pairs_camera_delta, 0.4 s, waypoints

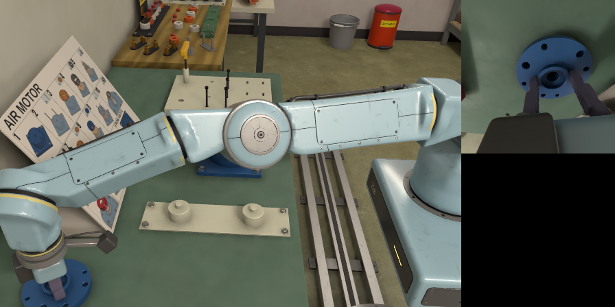R -280 221 659, -2 82 58, -50 -51 70, 45. Base. Camera 574, 2 -81 -58

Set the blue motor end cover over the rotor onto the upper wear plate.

position x=+11 y=-103 z=-56 rotation rx=-0.1 ry=-2.7 rz=-1.9 grip=-10 | base forward=+0 left=+0 turn_left=+0.0
